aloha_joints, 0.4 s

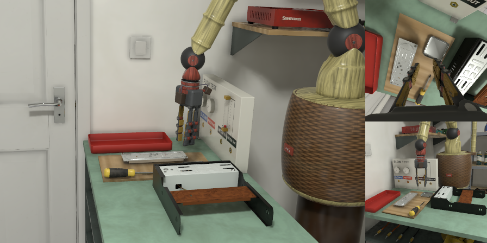R joints 15 20 43 92 0 22 -39, 538 -135 123, 5 -1 -100, -40 92 -3, 40. Torso joints 418. Camera 976 1344 620, -27 -92 -27, -96 26 5
[0.262, 0.353, 0.759, 1.599, 0.006, 0.379, -0.683, 0.30, 0.418]

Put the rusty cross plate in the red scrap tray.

[0.056, 0.268, 0.805, 1.695, 0.011, 0.250, -0.421, 0.54, 0.417]
